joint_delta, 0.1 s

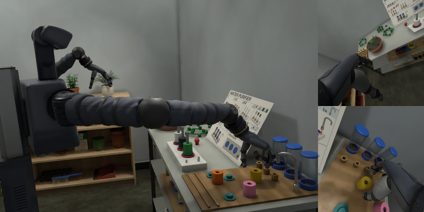R joints 95 64 -106 71 66 -55 55, 627 -555 77, 0 0 -100, 80 -61 0, 63, tips 15 7 125, 24 86 125, 6 86 126, -10 40 66, -21 39 60. L joints 90 89 -50 120 96 -90 23, 404 378 313, 0 0 -100, -98 18 0, 96, tips 15 12 123, 21 -106 124, 4 -106 125, -13 -107 122, -28 -104 102. Torso joints 599. Base. Camera -161 -1179 502, 51 83 -20, 84 -53 -5

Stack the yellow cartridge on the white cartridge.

R497498500496500503500493t500504500i500495500m500495500r500500500l500501500 B500500500
